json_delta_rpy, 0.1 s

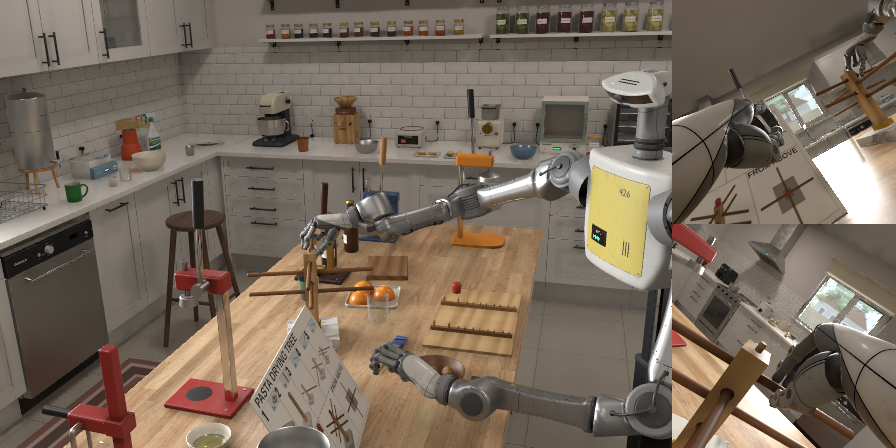R 758 -507 256, 49 -9 -86, 85 -16 50, 10, tips 16 36 136, 25 62 135, 8 62 134, -11 43 72. L 690 1 114, 53 -63 -57, -45 36 -81, 0, tips 27 -88 110, 25 -98 118, 5 -91 120, -14 -84 114. Base. Camera 1094 1339 942, -21 -93 -31, -97 23 -4

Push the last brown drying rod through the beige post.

{"right": {"position": {"x": -1.7, "y": -0.1, "z": 2.8}, "grip": 0.12, "thumb": {"thumb_x": 0.0, "thumb_y": -2.1, "thumb_z": -0.4}, "index": {"index_x": 0.0, "index_y": 2.4, "index_z": 0.0}, "middle": {"middle_x": 0.0, "middle_y": 2.5, "middle_z": 0.0}}}
